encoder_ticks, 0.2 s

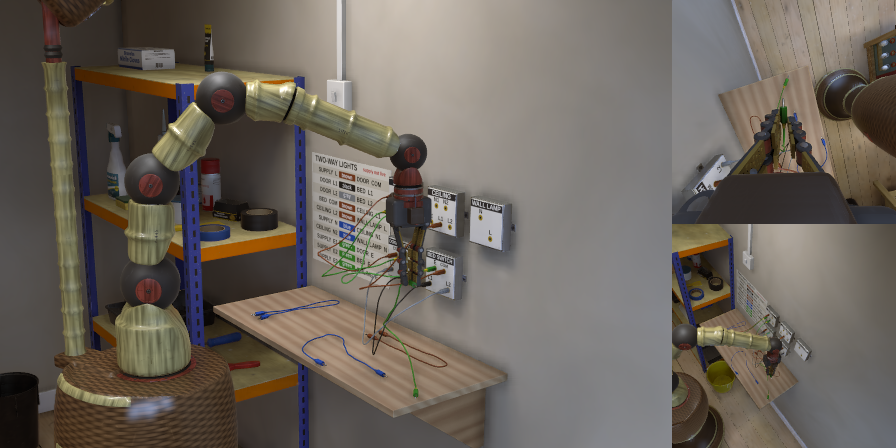R joints 48 4 27 82 -2 66 79, 407 -429 260, -2 -4 -100, -82 58 -1, 10. Torso joints 198. Base. Camera -1266 -1382 854, 80 55 -24, 57 -82 0
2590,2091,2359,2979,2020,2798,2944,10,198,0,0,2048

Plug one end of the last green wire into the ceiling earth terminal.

2562,2093,2333,2955,2026,2840,2747,0,198,0,0,2048
